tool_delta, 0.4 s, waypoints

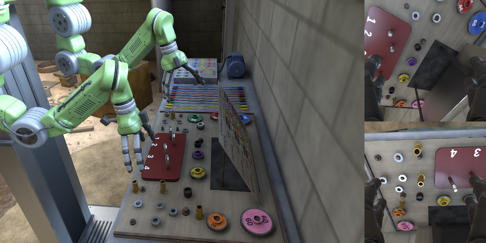R -143 485 613, 18 98 -2, 12 0 99, 126, tips 18 -74 147, 18 74 147, -18 74 147, -18 -74 147. L -9 400 880, 29 96 -3, 89 -26 37, 126, tips 18 74 147, 18 -74 147, -18 -74 147, -18 74 147. Base. Camera 656, -2 53 85, 100 4 0

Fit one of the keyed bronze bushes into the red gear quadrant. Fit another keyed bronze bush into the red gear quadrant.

R500500500i500500500m500500500 L569452529505507414500 B500500500
